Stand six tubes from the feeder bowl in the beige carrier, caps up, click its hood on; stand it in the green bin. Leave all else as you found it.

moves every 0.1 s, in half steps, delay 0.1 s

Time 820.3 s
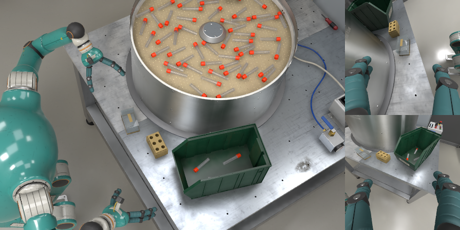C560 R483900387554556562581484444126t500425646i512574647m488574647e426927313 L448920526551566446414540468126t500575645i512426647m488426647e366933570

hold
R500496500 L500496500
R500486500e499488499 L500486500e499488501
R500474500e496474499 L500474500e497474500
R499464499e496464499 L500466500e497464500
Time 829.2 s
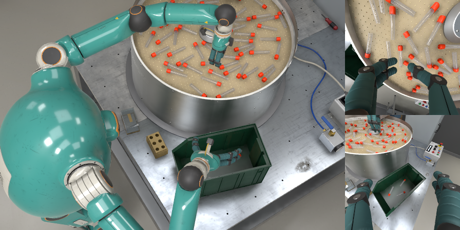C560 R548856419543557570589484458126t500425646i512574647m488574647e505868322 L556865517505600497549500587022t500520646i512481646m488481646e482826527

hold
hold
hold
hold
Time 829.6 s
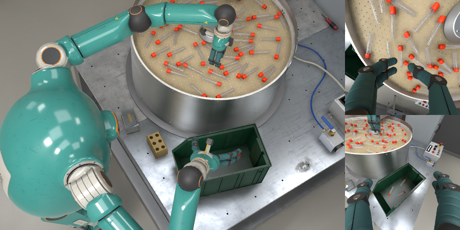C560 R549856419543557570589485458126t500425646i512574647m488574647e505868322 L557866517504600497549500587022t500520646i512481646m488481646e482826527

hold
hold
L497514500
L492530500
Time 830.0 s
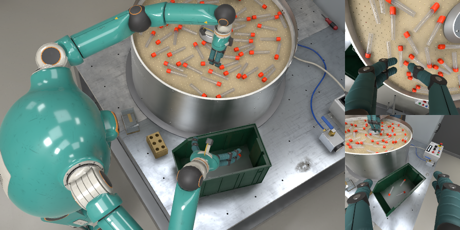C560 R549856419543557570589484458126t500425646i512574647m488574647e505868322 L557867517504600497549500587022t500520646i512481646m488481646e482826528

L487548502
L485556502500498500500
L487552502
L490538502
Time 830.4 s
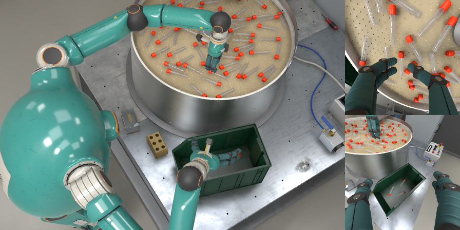C560 R549856419543557570589485458126t500425646i512574647m488574647e505868322 L554877517504600498548500588022t500520646i512481646m488481646e479832534

L494518500
hold
L500500500
hold
L501502499
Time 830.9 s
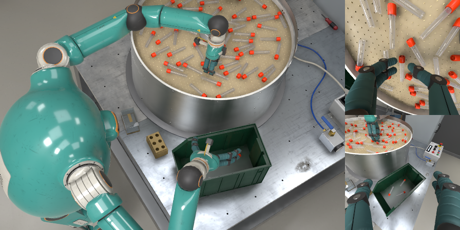C560 R549856419543557570589484458126t500425646i512574647m488574647e505868322 L553880517504600498548500588022t500520646i512481646m488481646e479834535

L504502496500496500500
L507502495500494500500
L508504494
L507506495500498500500
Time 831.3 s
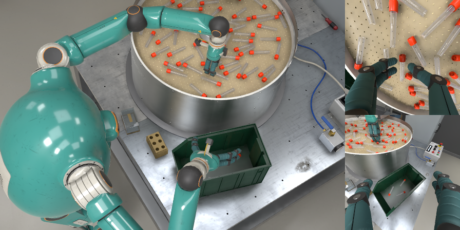C560 R549856419543557570589484458126t500425646i512574647m488574647e505868322 L554880517504600498546500589022t500520646i512481646m488481646e479834534

L507508495
L506510497
L503512497
L500512500
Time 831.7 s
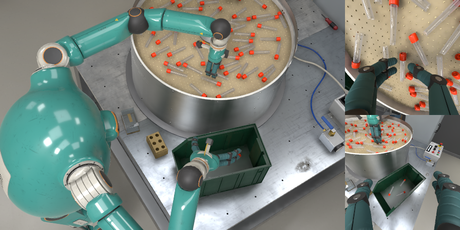C560 R549856419543557570589484458126t500425646i512574647m488574647e505868322 L555883516504600498545500589022t500520646i512481646m488481646e481835532

L500512500
L500510500
L500510500
L500508500
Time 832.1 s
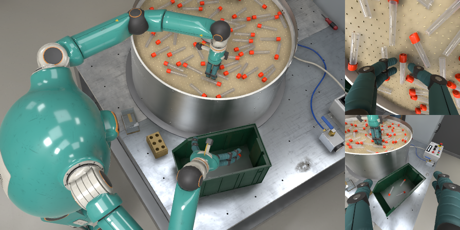C560 R549856419543557570589484458126t500425646i512574647m488574647e505868322 L555885516504600498545500589022t500520646i512481646m488481646e481836533

L500506500
L500504500
L500504500
L500504500
L500500500
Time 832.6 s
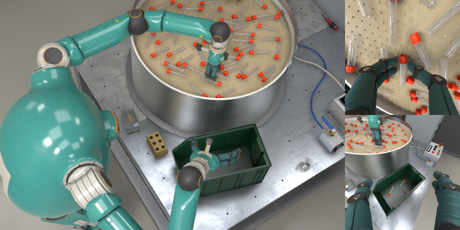C560 R549856419543557570589485458126t500425646i512574647m488574647e505868322 L555886516504600498545500589022t500520646i512481646m488481646e480837533

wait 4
Lt500501499
Lt500499499
Lt500495500i500504500m500505500
Lt500496500
Lt500496500i500504500
Lt500495500i500505500m500505500
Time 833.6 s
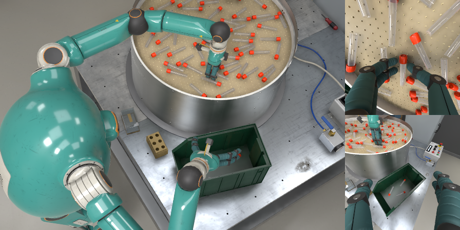C560 R549856419543557570589484458126t500425646i512574647m488574647e505868322 L555886516504600498545500589015t500516645i512484646m488484647e480837533

Li500504500m500505500
Lt500496500i500505500m500505500
Lt500499500i500501500m500501500
Lt500495497i500504498m500503498
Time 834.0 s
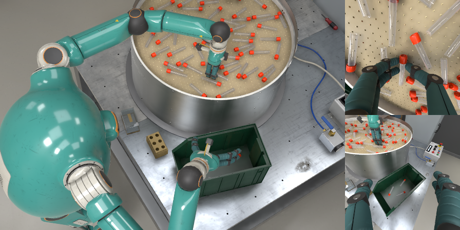C560 R549856419543557570589484458126t500425646i512574647m488574647e505868322 L555886516504600498545500589010t500514646i512486647m488488647e480837533

Lt500491496i500506497m500506497
Lt500489495i500508497m500508497
L500496500
L500488500i500508497
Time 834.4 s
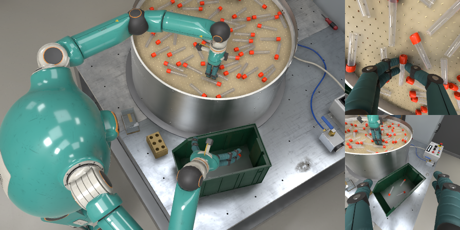C560 R549856419543557570589484458126t500425646i512574647m488574647e505868322 L555886516504600498545500589008t500513645i512486646m488488646e480837533

L500474500
L500462500
L500452500
L500444500
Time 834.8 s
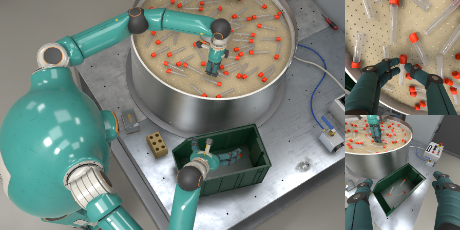C560 R549856419543557570589484458126t500425646i512574647m488574647e505868322 L555881516504600498545500589008t500513645i512486646m488488646e481834532

L500456500
L500478500
hold
L500500500
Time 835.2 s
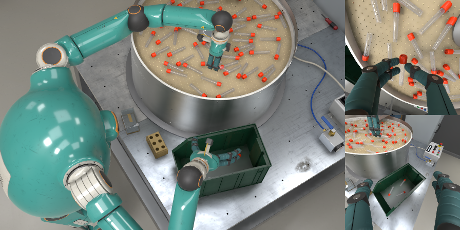C560 R549856419543557570589484458126t500425646i512574647m488574647e505868322 L555872516504600498545500589008t500513645i512486646m488488647e481829531

hold
L487498505497496500500
L467492510494492500500
L437484519487484499500
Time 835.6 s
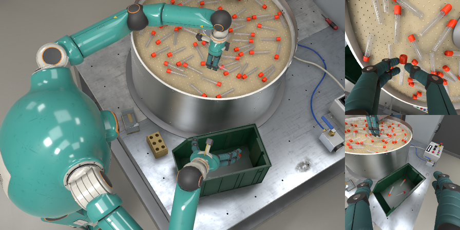C560 R549856419543557570589485458126t500425646i512574647m488574647e505868322 L552871517504600496543502590008t500513645i512486646m488488647e478830535

L411478527482474499500
L391474534476470500500
L383472531473468500500
L380470529469466502500
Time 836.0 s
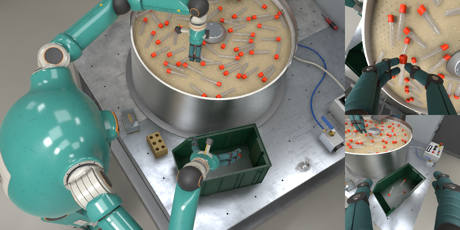C560 R549856419543557570589485458126t500425646i512574647m488574647e505868322 L530866523509598482523516596008t500513645i512486646m488488646e458831556

L381470524465466503500
L385474520459468503500
L389476515456468504500
L397480509455468502500
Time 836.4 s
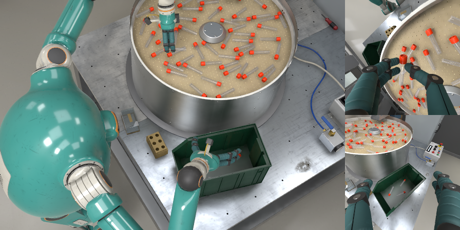C560 R549856419543557570589485458126t500425646i512574647m488574647e505868322 L509861526514591461502539592008t500513645i512486646m488488647e437832567

L404482502452470502500
L413488494449472503500
L426492489448474501500
L437498483449476500500
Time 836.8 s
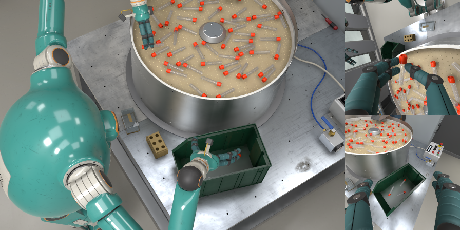C560 R548856419543557570589485458126t500425646i512574647m488574647e505868322 L487857525526570433482571568008t500513645i512486646m488488647e398822568

L448502477449476500500
L458508472448476501500
L467514470448476501500
L476520464449478500500
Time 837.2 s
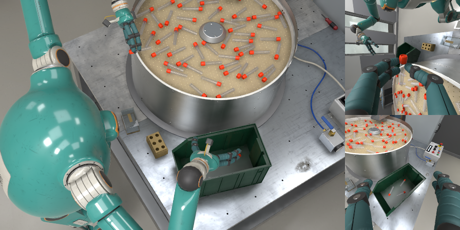C560 R549856419543557570589485458126t500425646i512574647m488574647e505868322 L478858519537545419473589538008t500513645i512486646m488488647e386811561

L481524458449478500500
L489530455448478501500
L497536449448480504500
L504542445448480504500
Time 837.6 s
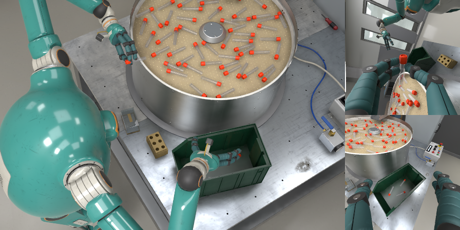C560 R548856419543557570589484458126t500425646i512574647m488574647e505868322 L475864508553509415470595491008t500513645i512486646m488488647e386813562

L510546441449480505500
L518552438451478507500
Re499500499 L524558435452478508500e558630537
L531566433452478511500e563650522
